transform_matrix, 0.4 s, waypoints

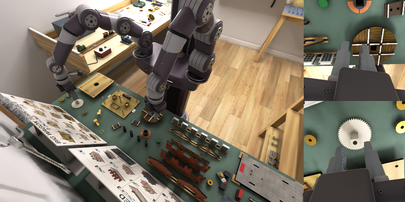R 514 -367 836, 1 0 -100, -10 -99 0, 33. L 374 120 889, -1 -1 -100, -21 -98 2, 19. Base. Camera 731 349 1508, -52 -36 -77, -58 82 1
right matrix: 0.995 -0.104 0.006 0.514 -0.104 -0.995 -0.002 -0.367 0.006 0.001 -1.000 0.836; gripper: 0.033
left matrix: 0.978 -0.210 -0.013 0.374 -0.210 -0.978 -0.013 0.120 -0.010 0.015 -1.000 0.889; gripper: 0.019
base: 0.000 0.000 0.000

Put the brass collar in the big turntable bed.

right matrix: 0.995 -0.104 0.005 0.514 -0.104 -0.995 -0.002 -0.367 0.006 0.002 -1.000 0.836
left matrix: 0.957 0.289 -0.012 0.402 0.289 -0.957 0.002 0.220 -0.011 -0.005 -1.000 0.888; gripper: 0.025
